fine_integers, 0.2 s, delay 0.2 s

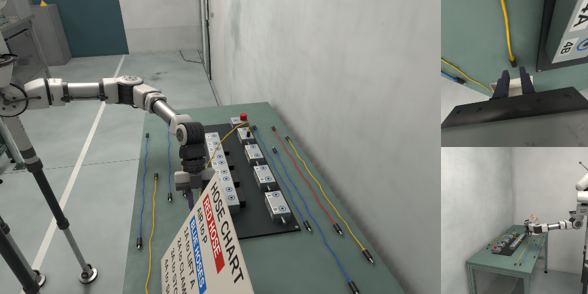R 796 -273 46, 4 -51 -86, 100 10 -1, 22. Base. Camera 825 -860 648, 5 84 -55, 100 -8 -2
79603,-27263,4553,18181,20039,-5039,2242,0,0,0

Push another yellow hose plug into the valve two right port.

79632,-27197,1528,18234,19986,-5043,2242,3,-1,0
